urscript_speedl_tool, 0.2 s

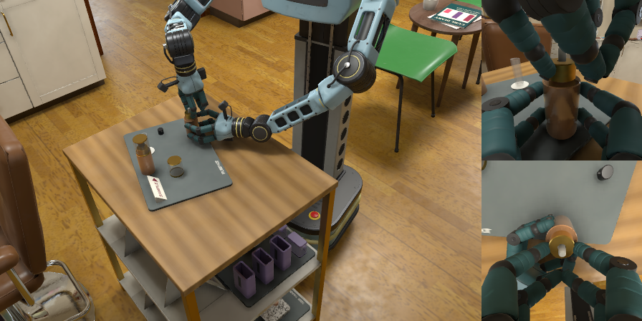R -178 764 1107, 7 100 4, -47 0 88, 23, tips 19 -20 131, 19 20 131, -19 6 127, -19 -6 127. L -191 818 1096, -96 9 25, 25 0 97, 35, tips 19 25 131, 19 -26 131, -19 -26 131, -19 25 131. Base. Camera 1647, -4 66 75, 100 5 0

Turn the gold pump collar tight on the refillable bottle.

speedl(in_tool([-0.001, 0.015, 0.000, -0.06, -0.03, -0.83]), a=5) # right
rq_move(197) # right
set_thumb([0.000, -0.049, 0.011]) # right
set_index([0.003, 0.069, 0.020]) # right
set_middle([0.000, 0.028, 0.008]) # right
set_ring([0.000, -0.029, 0.008]) # right
speedl(in_tool([0.000, 0.000, 0.000, 0.00, 0.00, 0.00]), a=5) # left
rq_move(210) # left
set_thumb([0.000, 0.000, 0.000]) # left
set_index([0.000, 0.000, 0.000]) # left
set_middle([0.000, 0.000, 0.000]) # left
set_ring([0.000, 0.000, 0.000]) # left
set_base([0.000, 0.000, 0.00])
